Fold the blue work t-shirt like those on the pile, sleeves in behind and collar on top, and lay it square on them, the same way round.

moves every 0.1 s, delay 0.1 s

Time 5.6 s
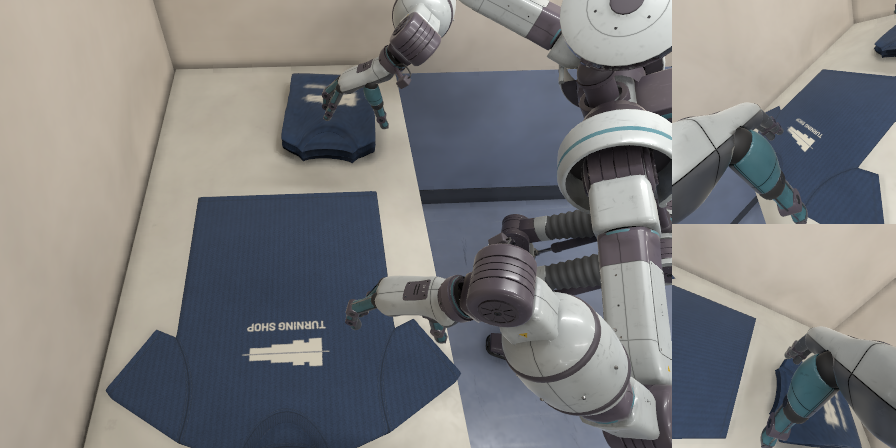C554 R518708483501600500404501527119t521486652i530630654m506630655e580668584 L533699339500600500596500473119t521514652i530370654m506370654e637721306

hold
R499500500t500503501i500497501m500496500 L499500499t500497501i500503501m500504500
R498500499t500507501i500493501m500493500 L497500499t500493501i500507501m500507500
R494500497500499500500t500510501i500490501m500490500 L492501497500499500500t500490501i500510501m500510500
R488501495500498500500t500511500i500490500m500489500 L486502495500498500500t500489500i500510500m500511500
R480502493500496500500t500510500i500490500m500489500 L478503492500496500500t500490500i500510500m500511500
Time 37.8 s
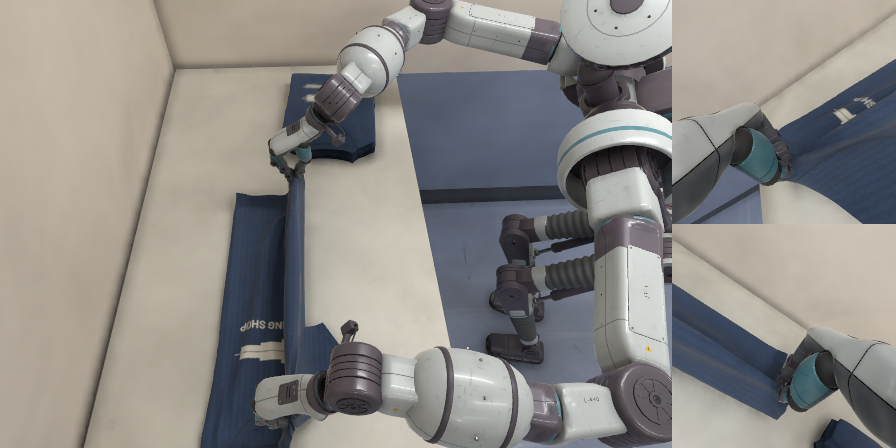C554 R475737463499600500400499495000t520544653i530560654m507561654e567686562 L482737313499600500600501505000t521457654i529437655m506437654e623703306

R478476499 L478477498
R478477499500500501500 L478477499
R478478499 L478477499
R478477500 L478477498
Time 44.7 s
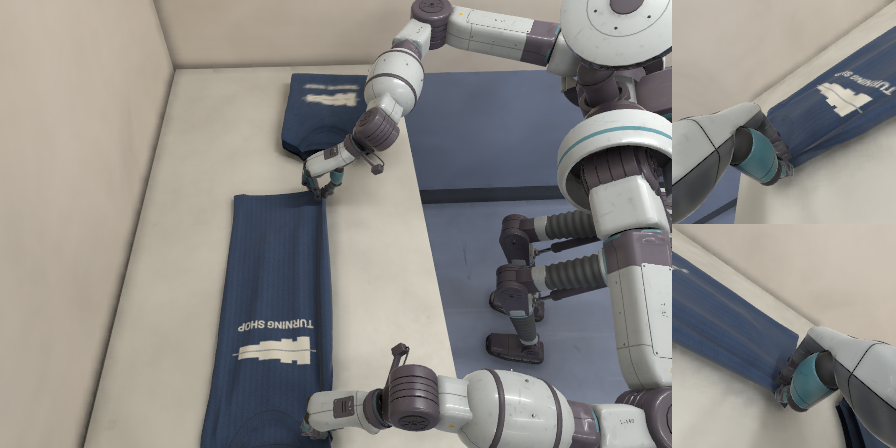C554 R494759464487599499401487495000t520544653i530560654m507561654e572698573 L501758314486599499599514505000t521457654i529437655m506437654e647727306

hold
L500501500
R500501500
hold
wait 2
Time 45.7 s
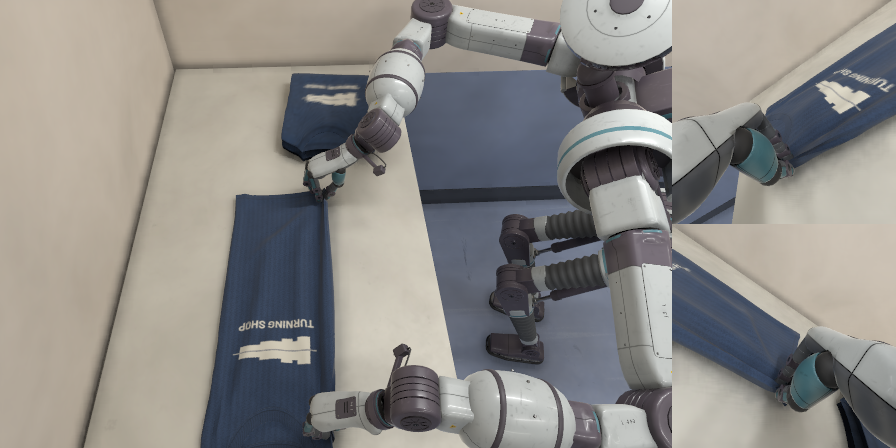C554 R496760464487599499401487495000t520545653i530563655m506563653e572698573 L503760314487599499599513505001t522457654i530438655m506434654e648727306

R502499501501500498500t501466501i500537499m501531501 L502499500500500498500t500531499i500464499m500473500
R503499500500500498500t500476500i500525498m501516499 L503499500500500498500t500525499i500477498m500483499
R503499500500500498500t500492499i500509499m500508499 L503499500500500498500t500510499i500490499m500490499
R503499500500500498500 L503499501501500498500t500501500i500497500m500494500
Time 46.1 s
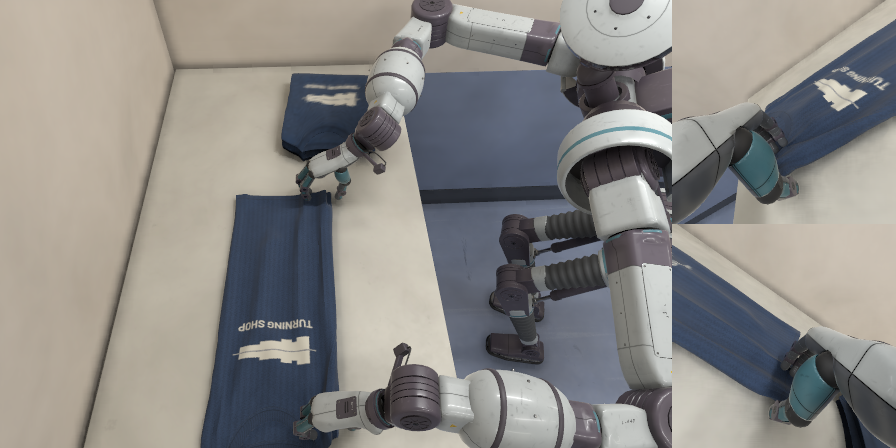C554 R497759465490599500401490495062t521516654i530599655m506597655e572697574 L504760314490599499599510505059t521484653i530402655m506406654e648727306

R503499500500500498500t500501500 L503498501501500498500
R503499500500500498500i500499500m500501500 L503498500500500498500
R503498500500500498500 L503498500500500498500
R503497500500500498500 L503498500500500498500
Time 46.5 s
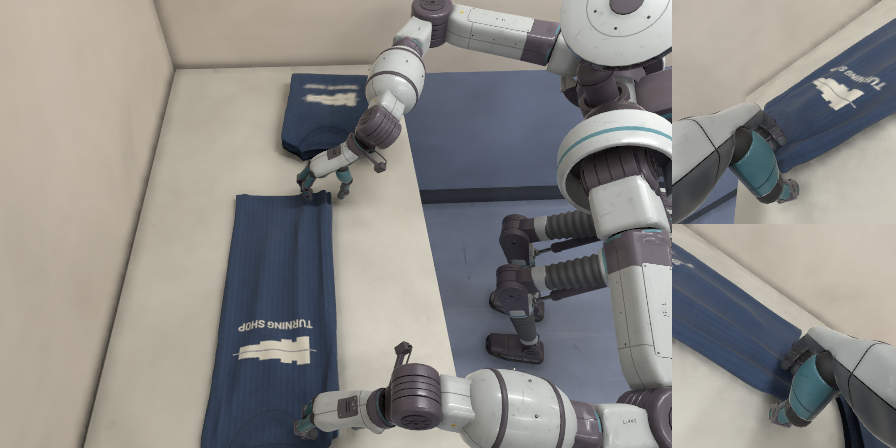C554 R498759465493600500400493495065t521515653i530601655m506601654e572697574 L506759314493600500600507505065t521485653i530399655m506400654e648726306

R503496500500500498500 L503496500500500498500
R503495500500500498500 L503494500500500498500
R502492500500500498500 L502492500500500498500
R502489500500500498500 L502490500500500498500
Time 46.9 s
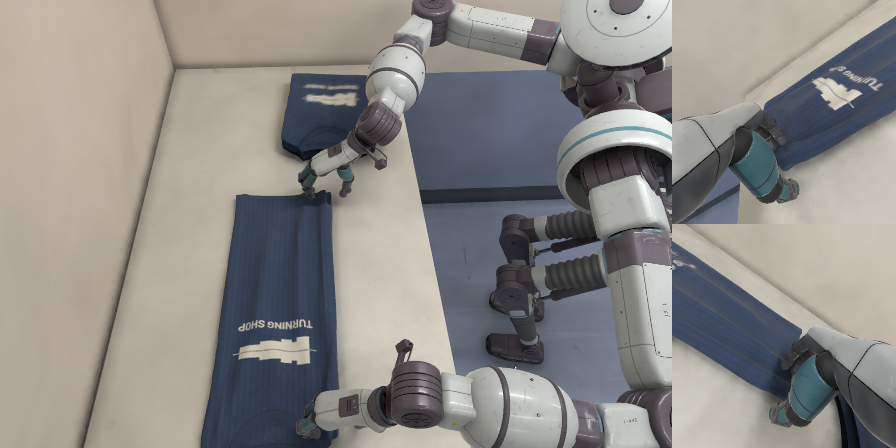C554 R500757465496600500400496495065t521515653i530600655m506601654e572696574 L507757314496600500600504505065t521485653i530399655m506400654e647725306

R501486500500500498500 L501486500500500498500
R500483500501500498500e499487498 L500483500500500498500
R500482500501500498500e499486497 L499482500500500498500
R500484500500500498500e500489499 L500484500500500498500
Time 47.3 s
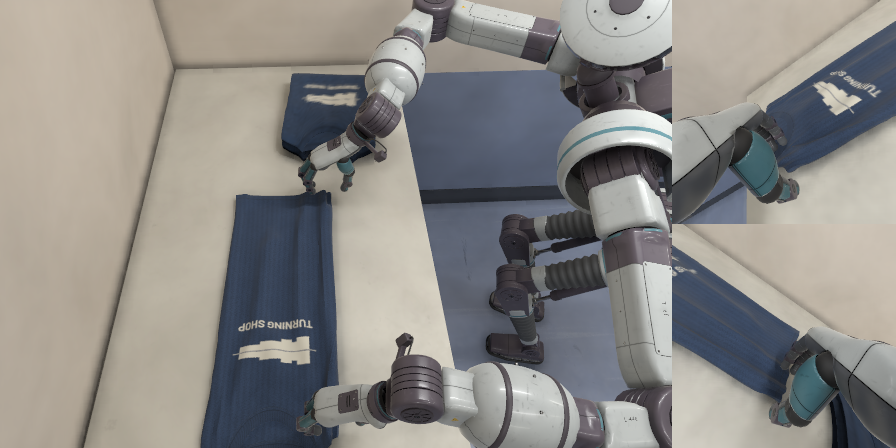C554 R500751465498600500400498495065t521515653i530600655m506601654e572692573 L507751314498600500600502505065t521485653i530399655m506400654e646724306

R500490500 L500490500
L500496500
hold
hold
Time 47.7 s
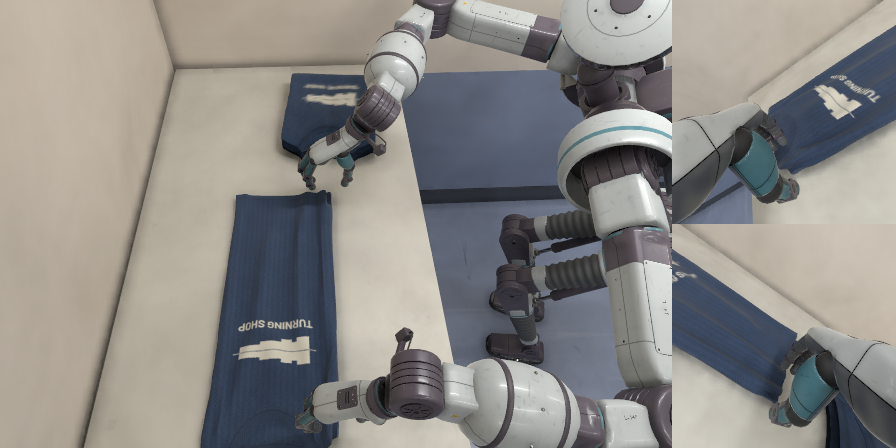C554 R500747465500600500400500495065t521515653i530600655m506601654e572689573 L507747314500600500600500505065t521485653i530399655m506400654e644722305

L499500501
R501499499500501500500 L499499504500501500500
R502498498500503500500 L497497510500503500500
R503496497500505500500 L494495517500505500500
R505495495500508500500 L491493525500508500500
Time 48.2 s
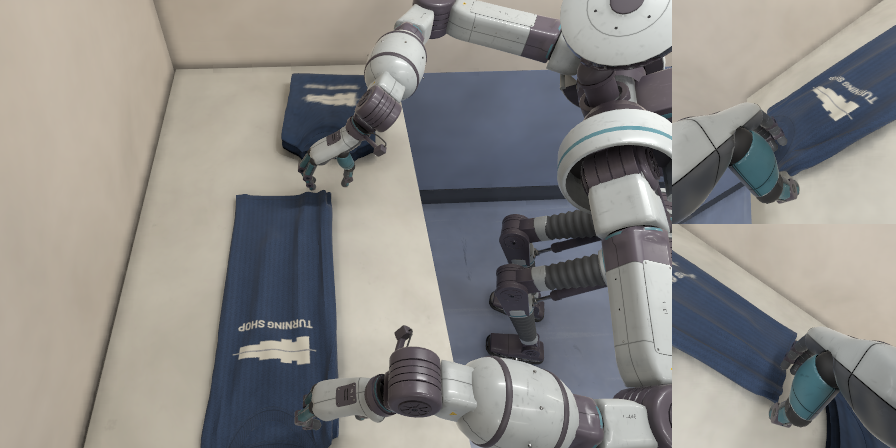C554 R501747464500600500400500497065t521515653i530600655m506601654e571689573 L507747316500600500600500503065t521485653i530399655m506400654e643721305

R506494493500510500500 L489491533500510500500
R508493491500511500500 L487489539500512500500
R508492491501512500500 L485488542501513500500
R509493490501513500500e493491481 L485489544501513500500e479475499
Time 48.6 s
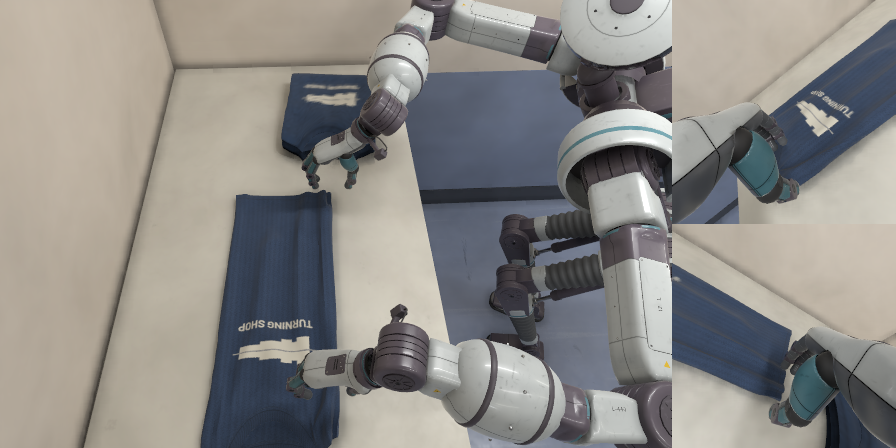C554 R503744462500600499401500511065t521515653i530600655m506601654e570688568 L502743329500600499599500489065t521485653i530399655m506400654e637716305

R509493490500513500500e493491480 L485492544500513500500e476475501
R509494490500513500500 L485493545500514500500e475477502
R508495491501513499500 L484493545501514500500
R509498490501514499500 L485496545501514500500
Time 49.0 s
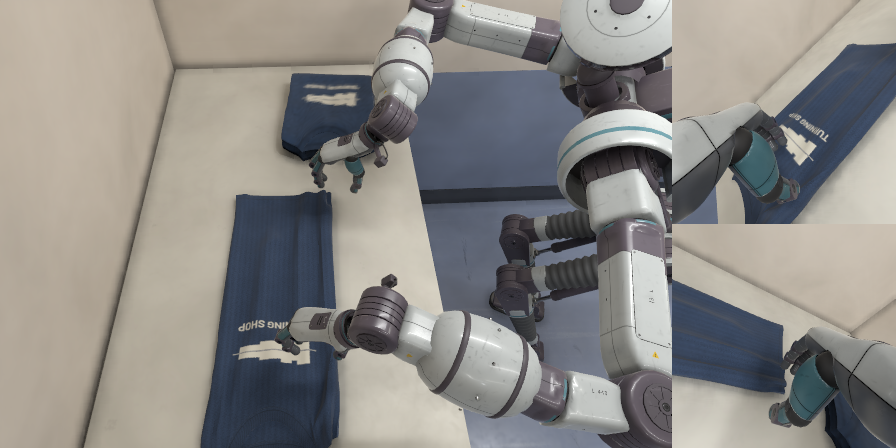C554 R507741458499600499405500530065t521515653i530600655m506601654e567685560 L496739348500600499595500469065t521485653i530399655m506400654e627706305

R508498490500514500500 L485498544501514500500
R509499490500513500500e495496479 L485499544501514500500
R509500490501513500500e496487478 L485499545501513501500
R509500490501514500500e497481477 L485500545501513501500
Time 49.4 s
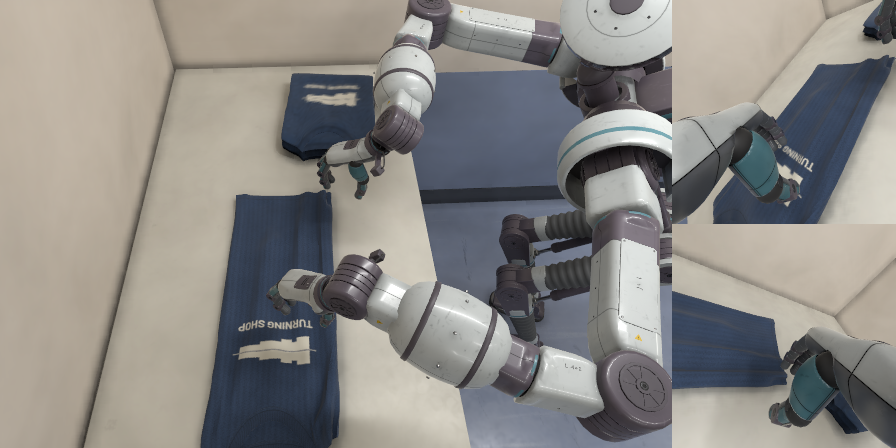C554 R510740454500600499411500546065t521515653i530600655m506601654e565684552 L491738365501600499588499453065t521485653i530399655m506400654e615694308

R509500490501514500500e498478476 L486501544501514500500
R509500490501514500500e499477476 L485501544501514500500
R509500490501514500500e498488475 L485502545501514501500
R508500490500514500500e497499476 L485502545501514501500
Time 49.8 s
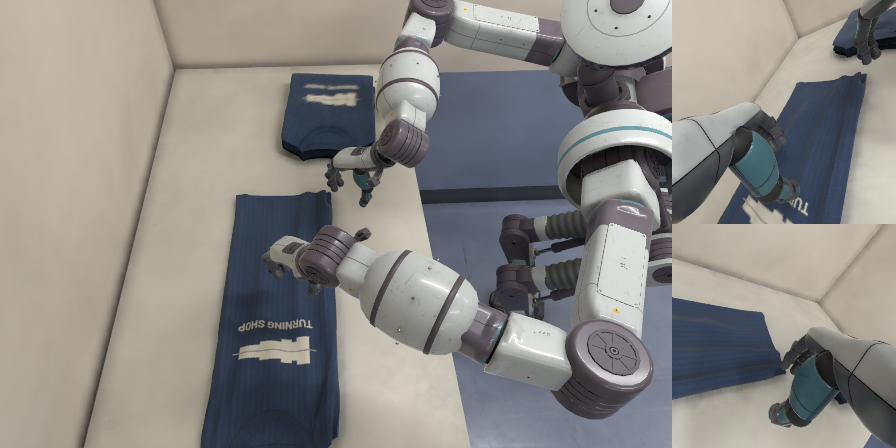C554 R515740449499600500424499565065t521515653i530600655m506601654e563676541 L484738387500600499575499434065t521485653i530399655m506400654e601681314

R508500490500514500500e497504478 L485502544502514501500
R508500491501513500500e498503480 L486503541502513501500
R507500491501512500500e498502481 L488504536501511501500e472491520
R506500493501509500500e499499484 L491503529501509501500
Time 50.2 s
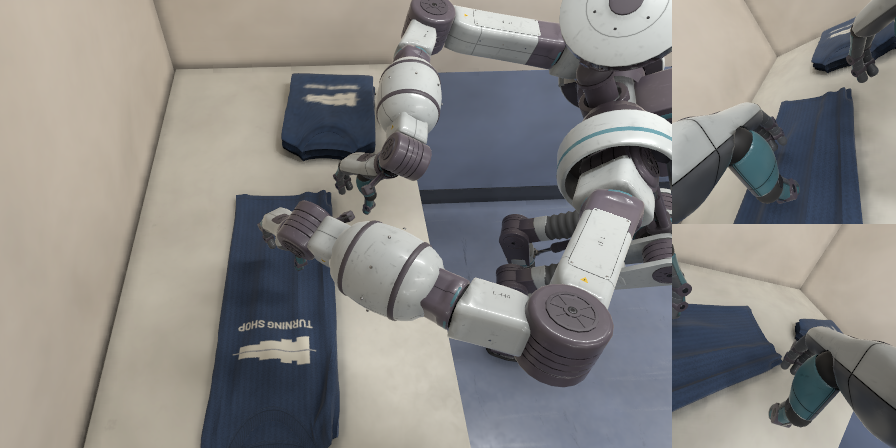C554 R518740445499600501440499580065t521515653i530600655m506601654e562676533 L478739405499600501560501420065t521485653i530399655m506400654e587673323

R505501495501506500500e500494488 L494504520501507500500e484499512
R502499498500504500500e502488494 L496501512501504500500
R501499498500502500500e502488495 L498499507e496495504
Re501495497 Le500503500
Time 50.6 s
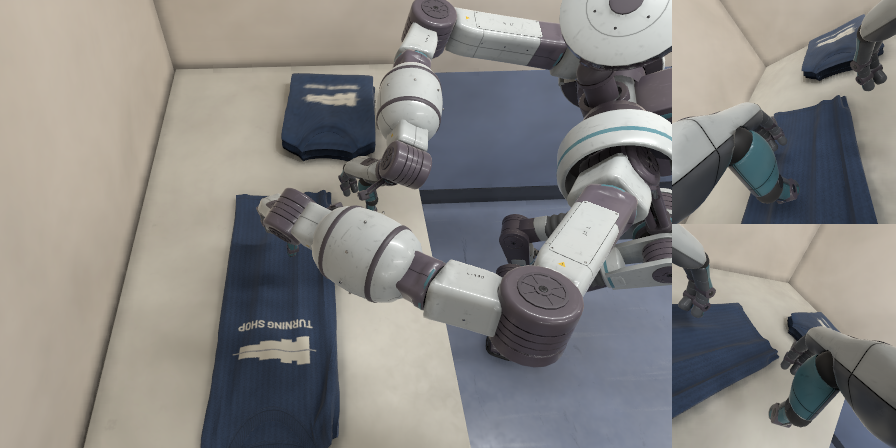C554 R520740443499600501448498586065t521515653i530600655m506601654e563674527 L474740415499600501551502414065t521485653i530399655m506400654e579670329

L500502499500500500500
hold
L500500500
hold
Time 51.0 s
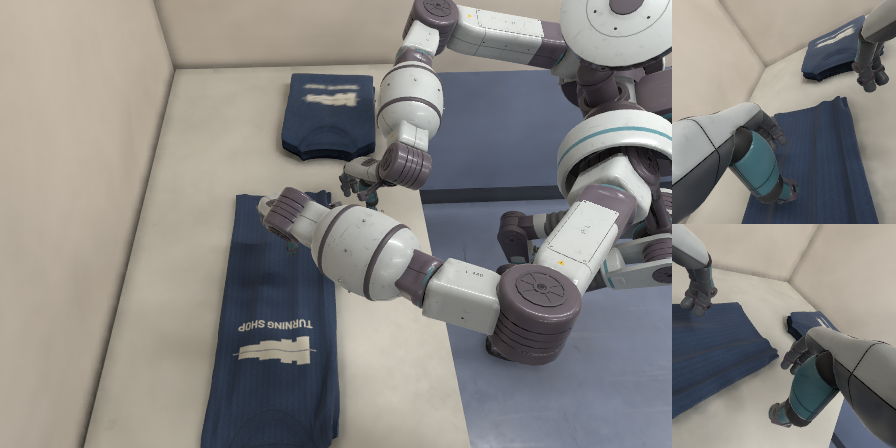C554 R520740443499600502449498586065t521515653i530600655m506601654e563672527 L474740415499600502551502414065t521485653i530399655m506400654e579671329

B500501499
R500500500 B499503498
B498506497
B497509496
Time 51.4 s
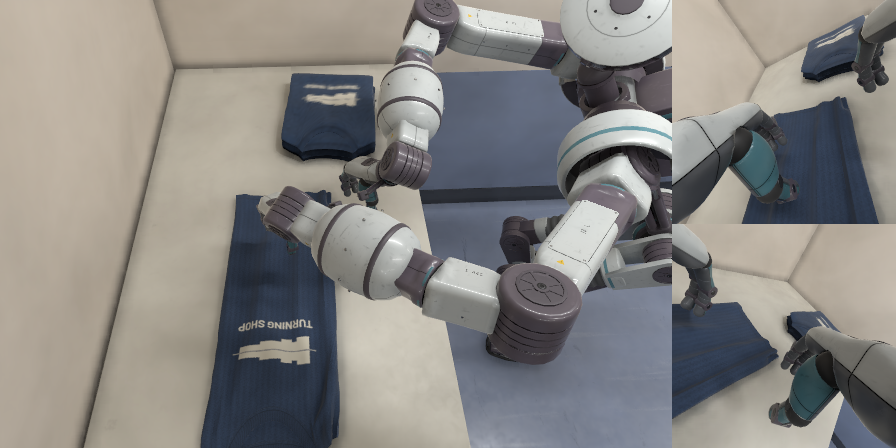C554 R520740443499600502449498586065t521515653i530600655m506601654e563672527 L474740416499600501551502414065t521485653i530399655m506400654e579671329

B496512494
B496514493
B495516492
B495519491
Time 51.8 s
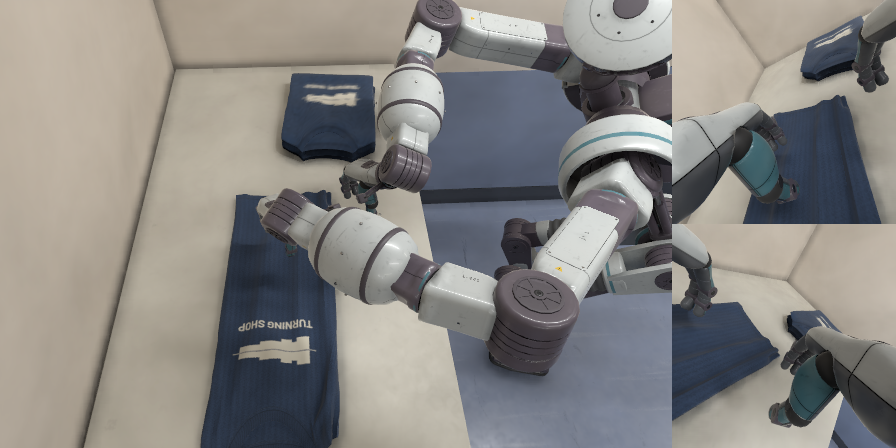C554 R520740440499600502450498587065t521515653i530600655m506601654e564672524 L474740414499600501550502413065t521485653i530399655m506400654e577671326

B494521489
B493523488
B493525487
B492527486
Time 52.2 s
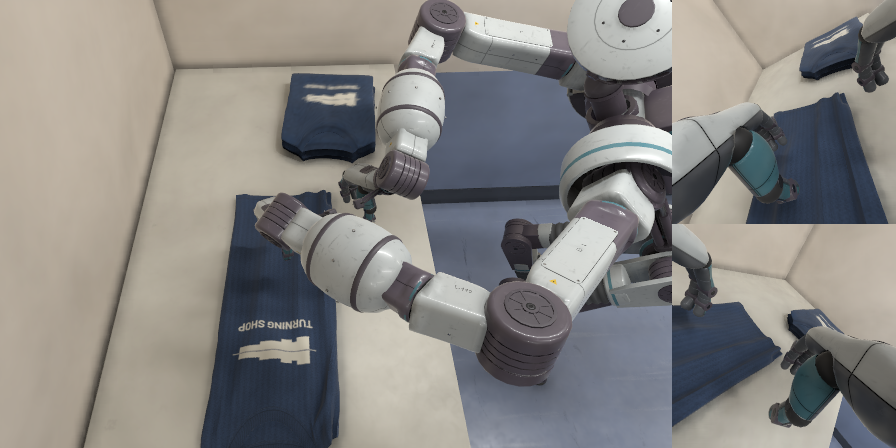C554 R519740437499600502453498588065t521515653i530600655m506601654e566672518 L473740412499600502547502412065t521485653i530399655m506400654e573671321

B492529485
B491531485
B491533484
B490534483
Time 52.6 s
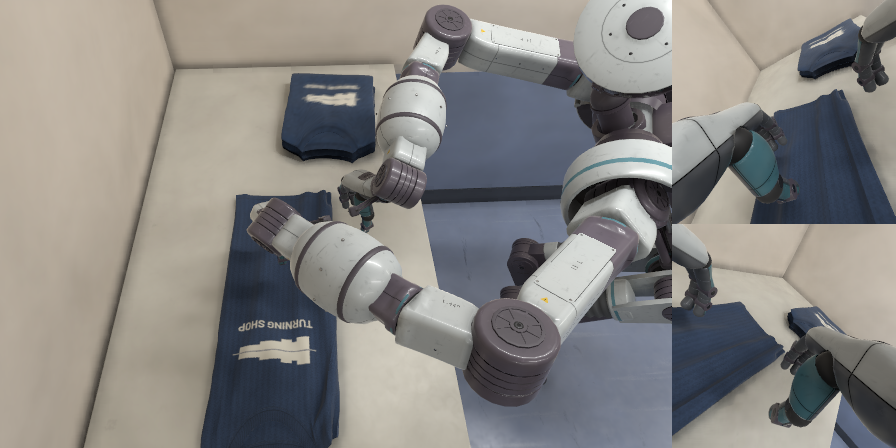C554 R518740431499600502457498590065t521515653i530600655m506601654e568672511 L470740409499600501543502410065t521485653i530399655m506400654e566671313

B490535482
B489536481
B489538480
B489539480
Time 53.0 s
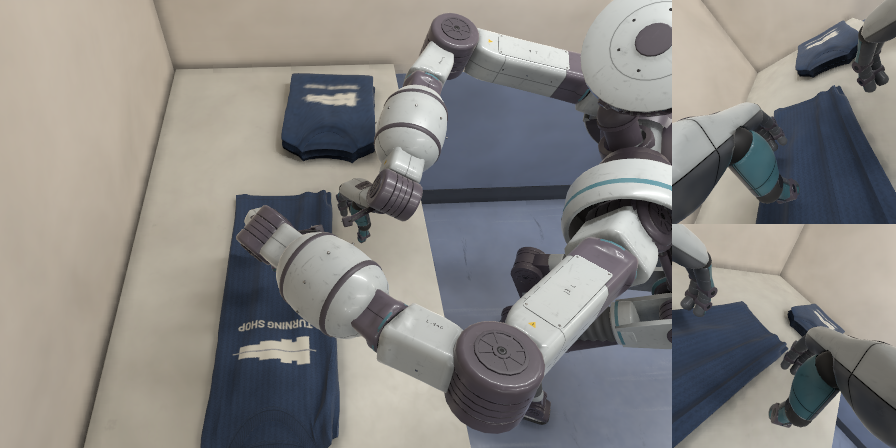C554 R517740425499600502462498592065t521515653i530600655m506601654e571672502 L468740405499600502538502408065t521485653i530399655m506400654e559671304

B489540480
B489540480
B488541480
B488541479
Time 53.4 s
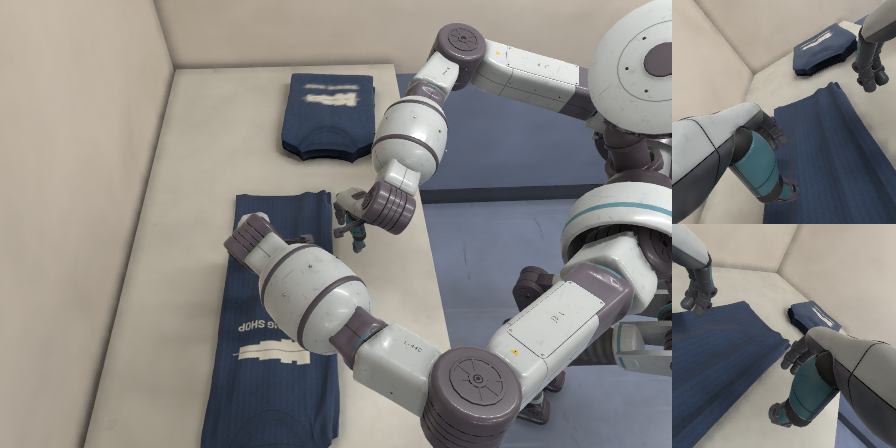C554 R515740419499600502467498594065t521515653i530600655m506601654e573672491 L465740401499600502533502406065t521485653i530399655m506400654e549671295

B488541479
B488541479
B488541479
R500500500 B489541479
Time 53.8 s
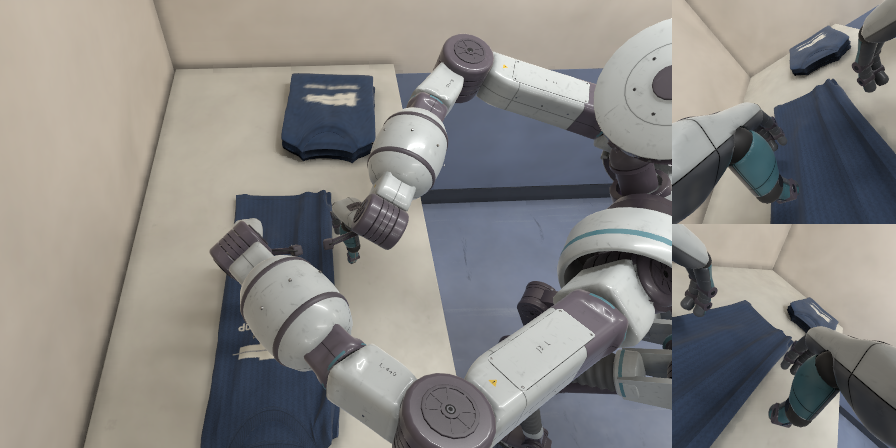C554 R512740411499600502472498596065t521515653i530600655m506601654e575672480 L461740397500600502527502404065t521485653i530399655m506400654e539671286

B489540480
B489539480
B489539480
B489538481
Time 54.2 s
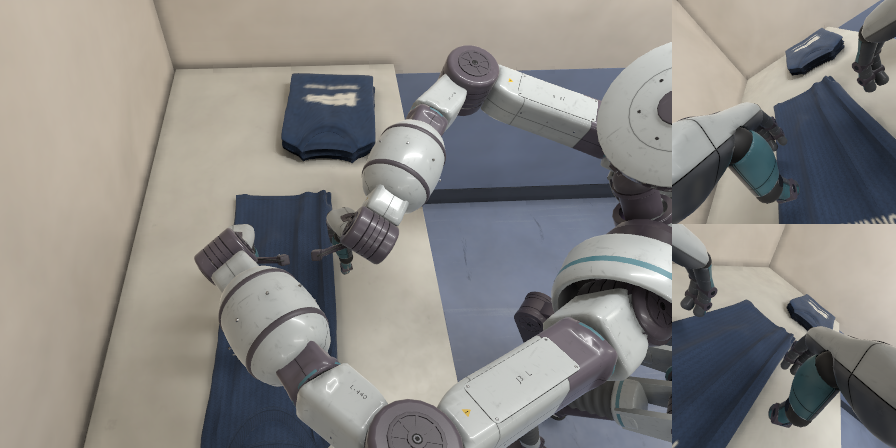C554 R509740403500600502479498598065t521515653i530600655m506601654e576672469 L457740393500600502521502402065t521485653i530399655m506400654e528671277

B489537482
B490535482
B491534482
B491532484
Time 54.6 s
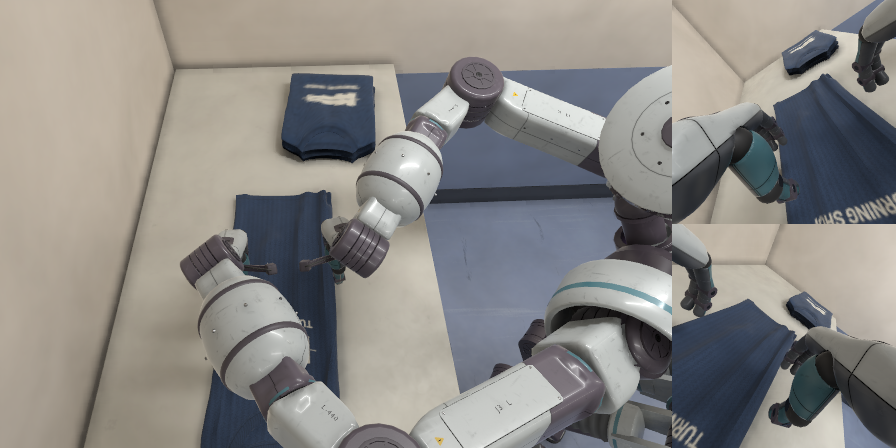C554 R506740397500600502485498599065t521515653i530600655m506601654e577672459 L453740389500600502515502401065t521485653i530399655m506400654e518671270

B491530485
B491529485
B492527486
B493525487
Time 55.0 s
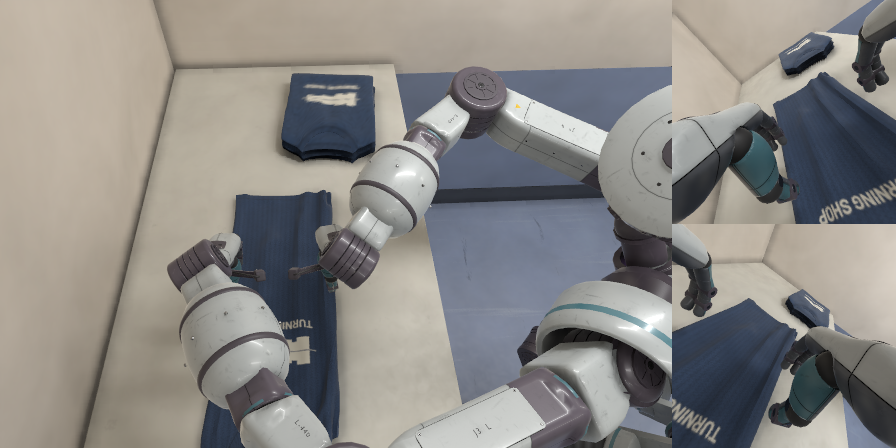C554 R503740392500600502489498599065t521515653i530600655m506601654e576672451 L450740387500600502511502401065t521485653i530399655m506400654e509671265

B494523489
B494520490
B494518491
B495516492
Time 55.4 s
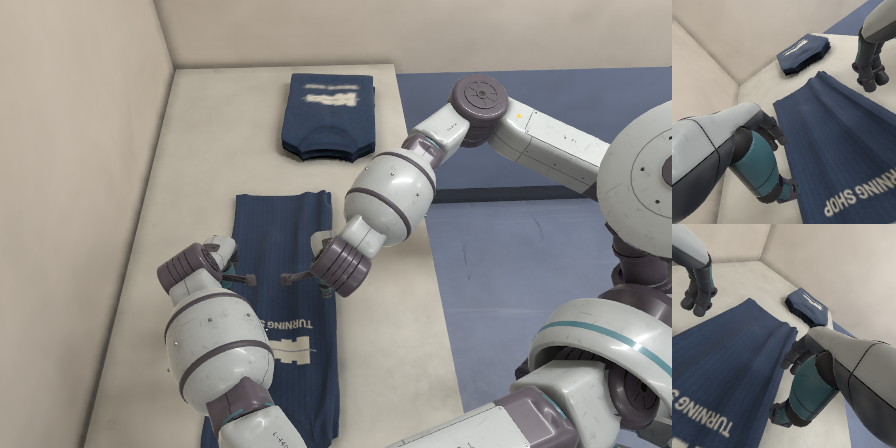C554 R500740389500600502492498600065t521515653i530600655m506601654e576672445 L447740385500600502507502400065t521485653i530399655m506400654e502671261

B496513493
B497511494
B498508496
B498506497
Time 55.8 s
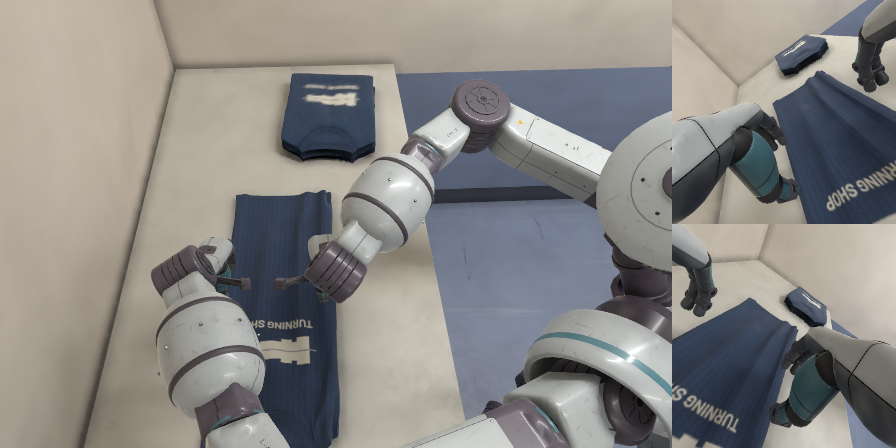C554 R499740386500600502495498600065t521515653i530600655m506601654e576672441 L446740384500600502505502400065t521485653i530399655m506400654e498671259

hold
hold
hold
hold
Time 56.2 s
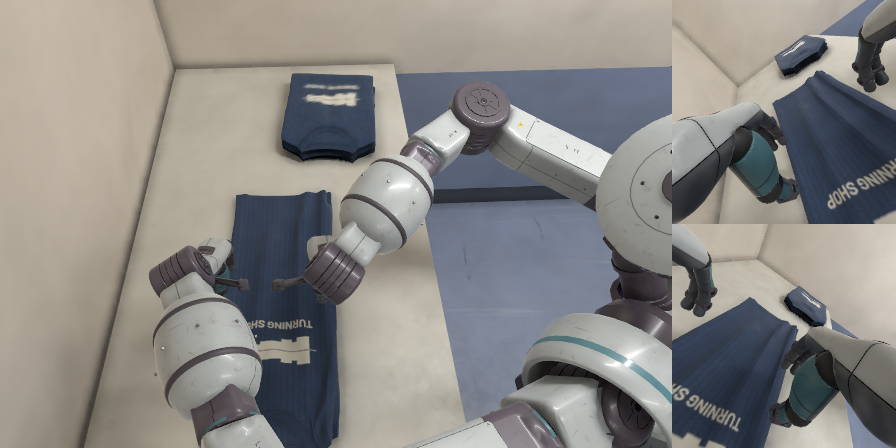C554 R499740386500600502495498600065t521515653i530600655m506601654e576672440 L445740383500600502504502400065t521485653i530399655m506400654e497671258

hold
hold
R500501500 L500501500
R500503500 L500503500
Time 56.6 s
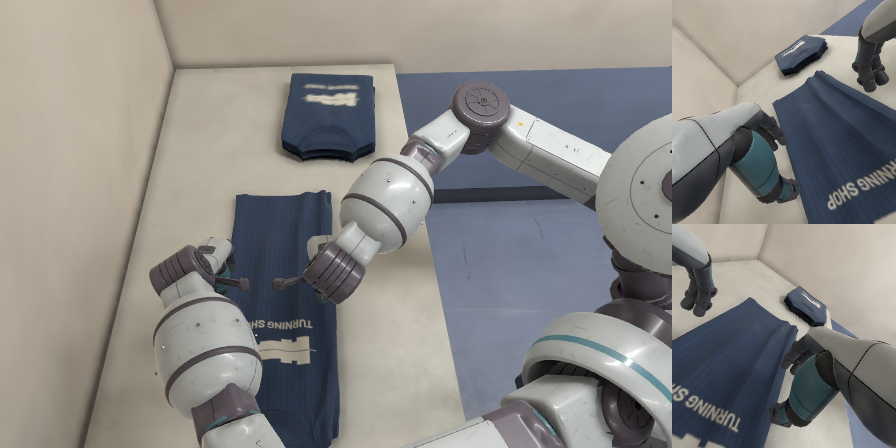C554 R499740386500600502495498600065t521515653i530600655m506601654e576672440 L445740384500600502504502400065t521485653i530399655m506400654e497671258

R500508501 L500508500
R500513500 L500513500
R501516500 L500516500
R501516500 L500516500
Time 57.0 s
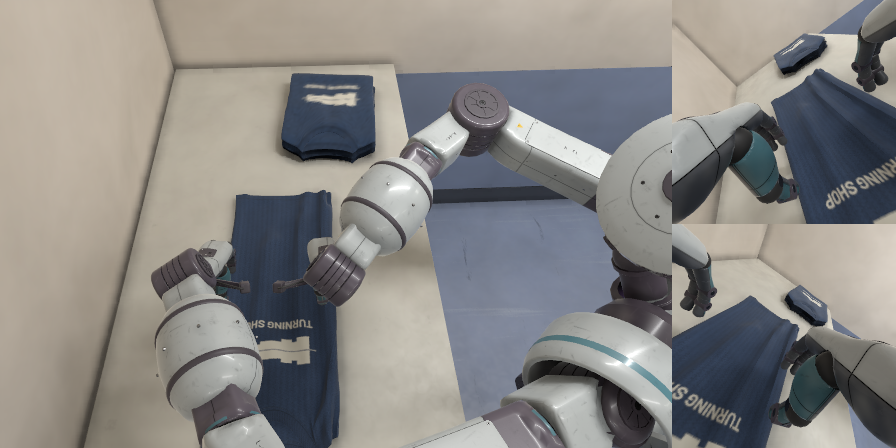C554 R499743386500600502495498600065t521515653i530600655m506601654e575674440 L446743384500600502504502400065t521485653i530399655m506400654e496672258

R500517501 L501516500
R500517501 L501517500
R500517501e499507500 L500517500
R500517500e500506501 L500517500
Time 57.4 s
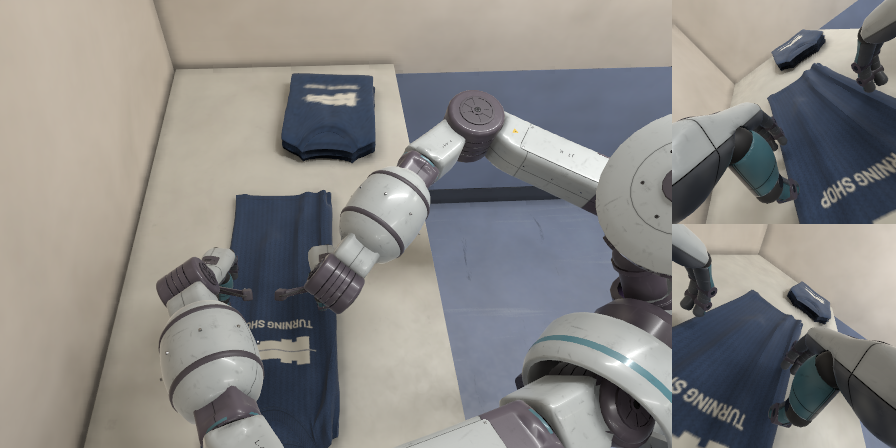C554 R499750386500600502495498600065t521515653i530600655m506601654e575679440 L446750384500600502504502400065t521485653i530399655m506400654e496674259

R500517500 L500517500
R501517500e500518503 L500517500
R500515500e500522503 L500515500
R500514500e500520502 L500514500
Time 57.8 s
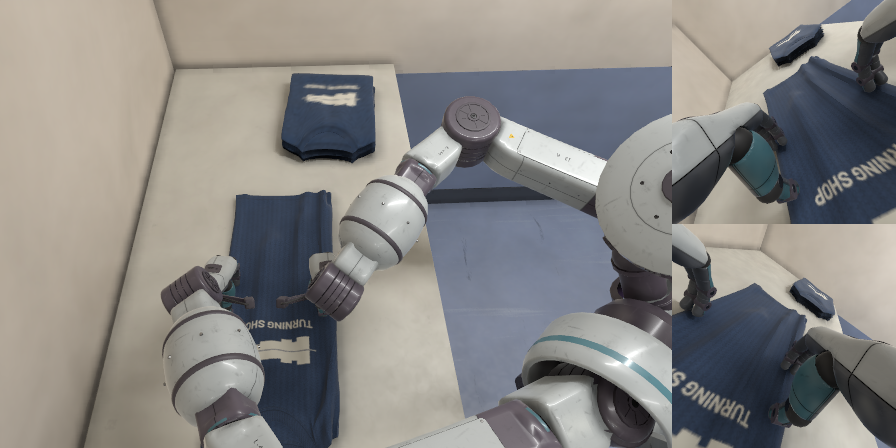C554 R499758386500600502495498600065t521515653i530600655m506601654e574683440 L446758384500600502504502400065t521485653i530399655m506400654e495676260

R500510500e500513501 L500509500
R500506500 L500505500
hold
L500503500
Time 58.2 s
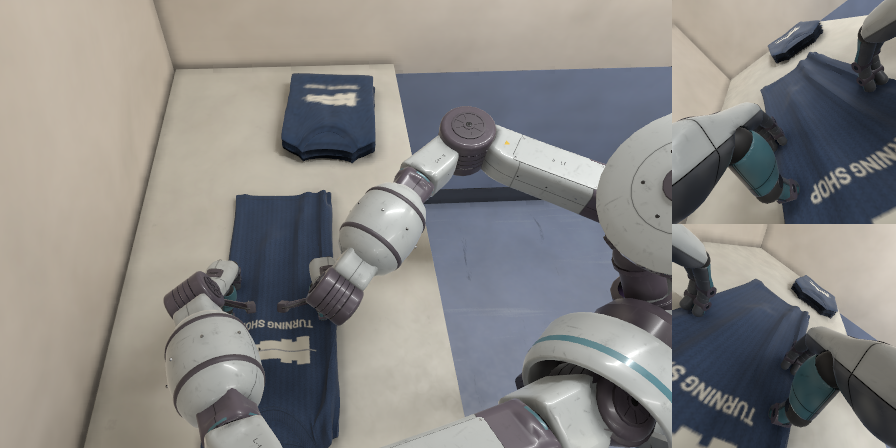C554 R499762386500600502495498600065t521515653i530600655m506601654e574689441 L446761384500600502505502400065t521485653i530399655m506400654e495677261

Rt501500500
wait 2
R500504500t501502500i500498500m500498500 L499504500t500497500i500502500m500501500
Rt500505500i500495500m500495500 Lt500494500i500505500m500505500
L500504500
Rt500505500i500495500m500495500 Li500505500m500505500
Rt500505500i500495500m500495500 Lt500495500i500505500m500505500
